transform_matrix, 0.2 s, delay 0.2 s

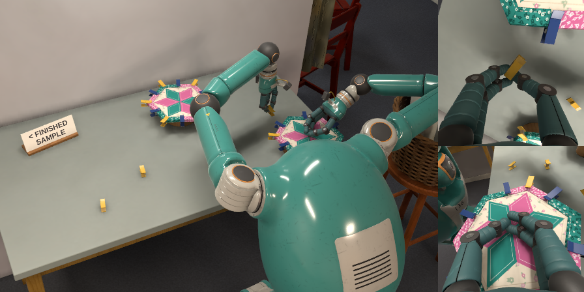R 345 -182 884, -6 83 -56, 99 -2 -13, 0, tips 0 -10 142, 12 2 145, -12 -3 141. L 520 -119 883, 1 -11 -99, -60 80 -10, 0, tips 0 8 145, 12 -9 147, -12 -4 145. Base. Camera -855 835 2182, 65 -36 -67, -45 -89 5
right matrix: 0.117 0.991 -0.062 0.345 0.564 -0.015 0.826 -0.182 0.817 -0.132 -0.561 0.884; gripper: 0.000; thumb: 0.000 -0.010 0.142; index: 0.012 0.002 0.145; middle: -0.012 -0.003 0.141
left matrix: -0.804 -0.595 0.013 0.520 -0.593 0.798 -0.110 -0.119 0.055 -0.096 -0.994 0.883; gripper: 0.000; thumb: 0.000 0.008 0.145; index: 0.012 -0.009 0.147; middle: -0.012 -0.004 0.145
base: 0.000 0.000 0.000

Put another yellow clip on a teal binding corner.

right matrix: 0.116 0.991 -0.071 0.342 0.574 -0.009 0.819 -0.185 0.810 -0.136 -0.570 0.871; thumb: 0.000 -0.011 0.143; middle: -0.012 0.008 0.147
left matrix: -0.781 -0.624 0.019 0.510 -0.622 0.774 -0.121 -0.163 0.060 -0.107 -0.992 0.872; thumb: 0.000 0.003 0.143; index: 0.012 -0.001 0.144; middle: -0.012 -0.003 0.145
